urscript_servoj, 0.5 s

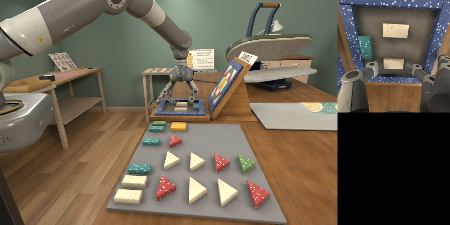R joints -7 56 30 69 -48 73 -137, 695 268 38, 1 0 -100, -90 43 -1, 59, tips 0 -43 176, 30 116 164, 0 39 178, -30 116 164. Torso joints 791. Base. Camera 365 -609 340, 26 89 -36, 95 -30 -4
servoj([-0.1153, 0.9722, 0.5177, 1.2005, -0.8415, 1.2754, -2.3867])
rq_move(157)
set_thumb([0.000, -0.043, 0.176])
set_index([0.030, 0.116, 0.164])
set_middle([0.000, 0.039, 0.178])
set_ring([-0.030, 0.116, 0.164])
set_torso([0.791])
set_base([0.000, 0.000, 0.0000])

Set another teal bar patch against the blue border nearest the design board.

servoj([-0.0990, 0.9177, 0.5258, 1.2269, -0.8336, 1.3069, -2.4071])
rq_move(153)
set_index([0.030, 0.123, 0.159])
set_middle([0.000, 0.041, 0.178])
set_ring([-0.030, 0.123, 0.158])
set_base([0.000, 0.000, 0.0002])
